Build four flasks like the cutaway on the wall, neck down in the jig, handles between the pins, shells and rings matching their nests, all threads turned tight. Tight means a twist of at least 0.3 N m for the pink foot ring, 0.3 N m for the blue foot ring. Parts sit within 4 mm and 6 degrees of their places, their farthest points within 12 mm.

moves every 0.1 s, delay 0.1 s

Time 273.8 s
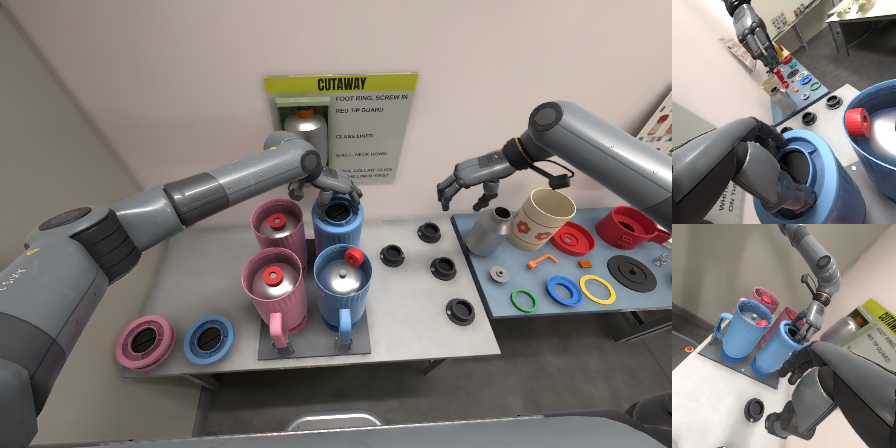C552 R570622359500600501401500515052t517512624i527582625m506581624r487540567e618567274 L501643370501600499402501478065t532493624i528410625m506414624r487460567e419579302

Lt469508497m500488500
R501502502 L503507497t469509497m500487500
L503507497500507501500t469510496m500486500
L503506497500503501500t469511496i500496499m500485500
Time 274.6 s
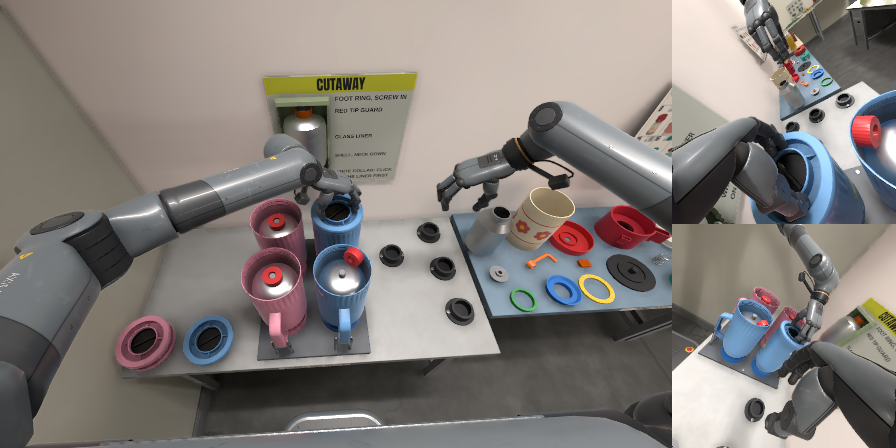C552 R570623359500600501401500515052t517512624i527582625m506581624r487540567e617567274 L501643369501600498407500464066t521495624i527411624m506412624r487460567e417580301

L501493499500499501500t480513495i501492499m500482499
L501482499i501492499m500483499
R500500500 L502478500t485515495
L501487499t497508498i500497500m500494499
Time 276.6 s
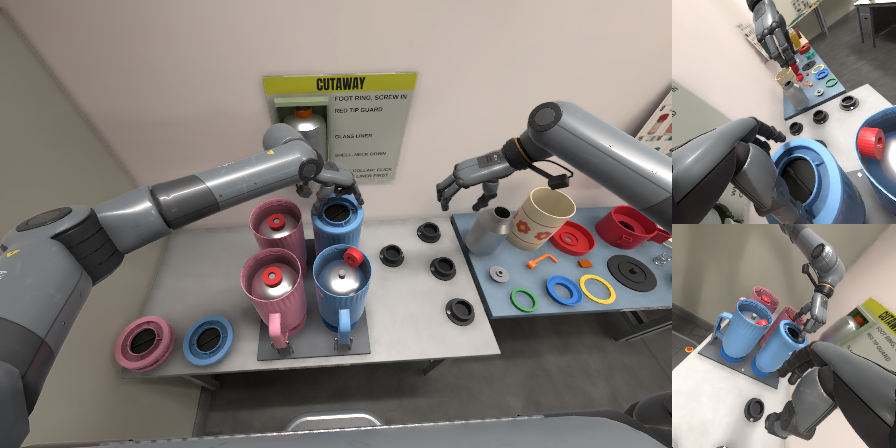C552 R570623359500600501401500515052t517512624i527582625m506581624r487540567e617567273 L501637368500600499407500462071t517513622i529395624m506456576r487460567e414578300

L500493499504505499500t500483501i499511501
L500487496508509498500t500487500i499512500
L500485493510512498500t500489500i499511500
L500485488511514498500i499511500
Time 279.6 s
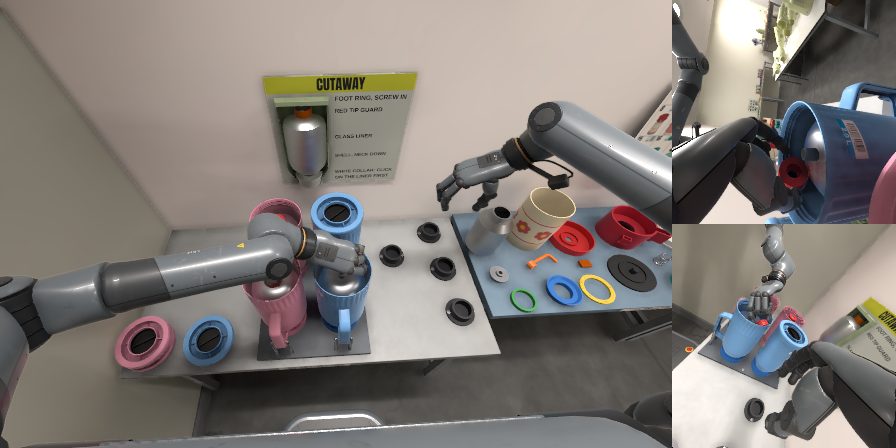C552 R570623359500600501401500515052t517512624i527582625m506581624r487540567e617567273 L508647336538577551413512547031t517486624i526421625m506457575r487460566e396588281

hold
hold
hold
hold
hold
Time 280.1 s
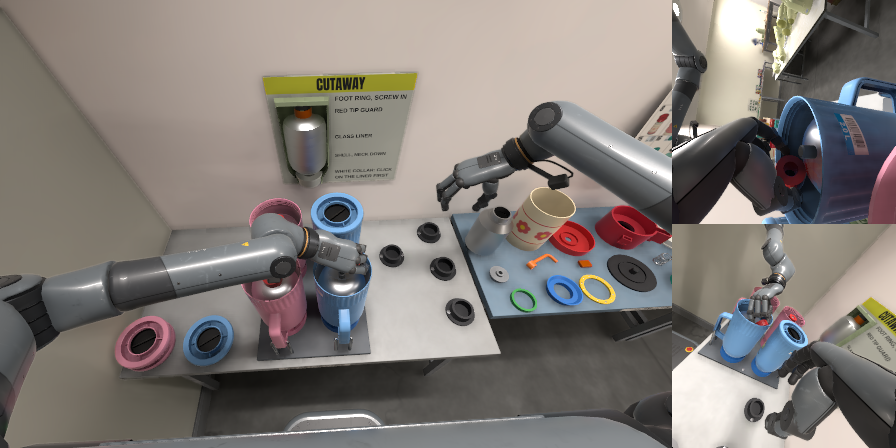C552 R570623359500600501401500515052t517512624i527582625m506581624r487540567e617567273 L509648337538577551413512547031t517486624i526421625m506457575r487460566e397588282

Lt500495500i500505500
L501500501
Lt500495500i500505500
Lt500501500
Lt500497499i500504499m500500499
Lt500493499i499508498m500500497r500500498
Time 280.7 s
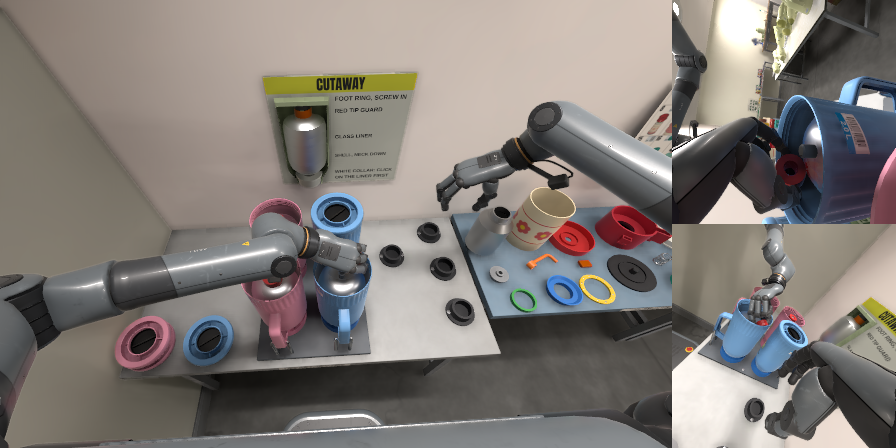C552 R570623359500600501401500515052t517512624i527582625m506581624r487540567e617567273 L509648337538577551413512547026t517483624i526425625m506457575r487460566e398588282

Lt500490499i499509498r500500497
Lm500500497
Lt501490499m500500497r500500497
Lm500500497r500500497
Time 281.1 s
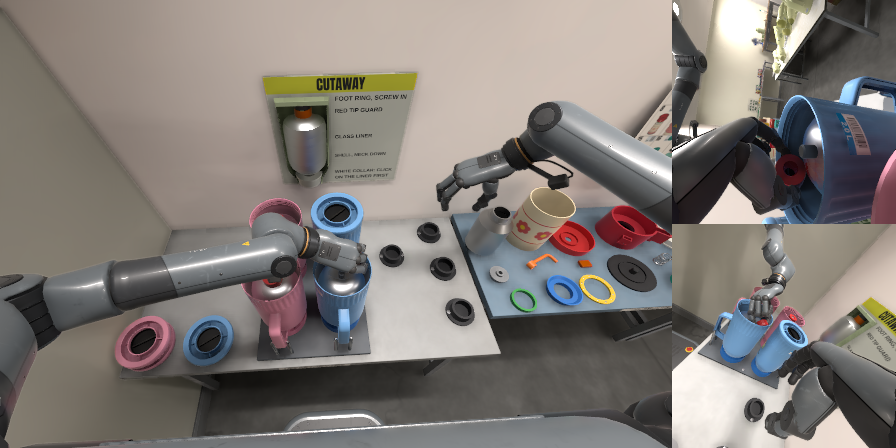C552 R570623359500600501401500515052t517512624i527582625m506581624r487540567e617567273 L509648337538577551413512547024t516483623i526427625m506456572r487460564e398588282

Rt500497500i500502500m500503500 L499499500m500500497
Rt500496500i500504500m500504500 L498492498m500500497r500500497
R499500499500500501500 L497485495
R494497497499498503500 L496481494t502491499m500500497r500499497
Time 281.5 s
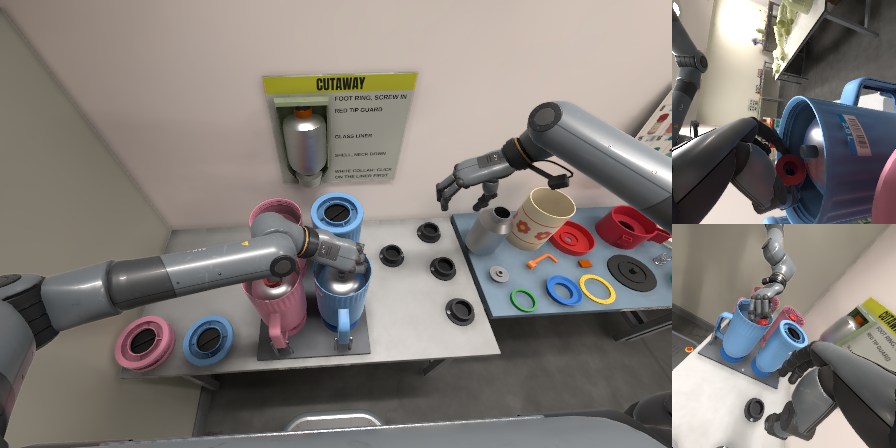C552 R570623359500600501401500515056t517511624i527583625m506583624r487540567e617567273 L509647337538577551413512547024t516482623i526427625m506456568r487460561e397588282

R487494495499495506500 L496479493501500500500
R479491493498493510500e497503504 L495478494503502497500
R474490490497492513500e496505505 L493477494506504493500m500499498r500499499
R471489489497490515500e494509507 L491472496509506491500
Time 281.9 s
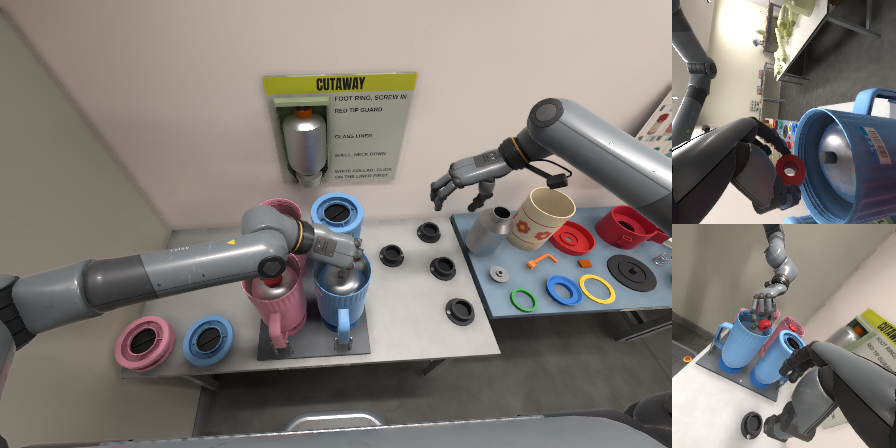C552 R564621357491600499401491509060t516509624i527585625m506585624r487540567e616568274 L507638334540575553413512549024t517482623i526427625m506456566r487459558e392584280

R469488489496490516500 L489469498511507489500
R468487489496490515500 L487468503512508488500
R469488489496490515500 L486469507511508488500
R469489489497489516500 L486469511511508488500
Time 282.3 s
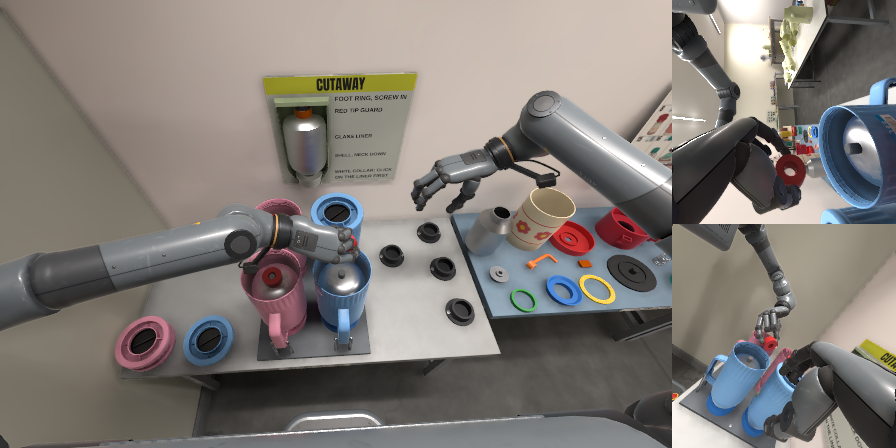C552 R550615352470595491405469495060t516509624i527585625m506585624r487540567e613573277 L503625334556559558421517559025t517482623i526427625m506455564r487458557e385578275

R469489490497490516500 L487469511512508488500
R469489490496490515500 L490468503512508488500
R469489489496490515500 L495469493512508488500
R468489489496490516500e484513512 L499475485511507489500
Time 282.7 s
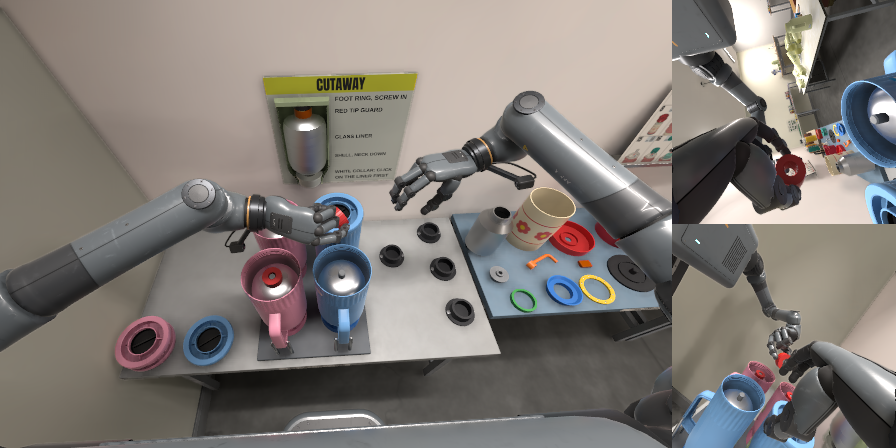C552 R536610347451585480416448483060t516509624i527585625m506585624r487540567e608580281 L498610337572536559432520571025t517482623i526427625m506455564r487458557e385586266

R468489489497489516500 L502483481509506490500e502513486
R468489489497489515500 L503497483508506492500e505515487
R469490490496490515500 L502509489507505493500e512523486
R471491491496491514500 L501514495505503494500e515525487
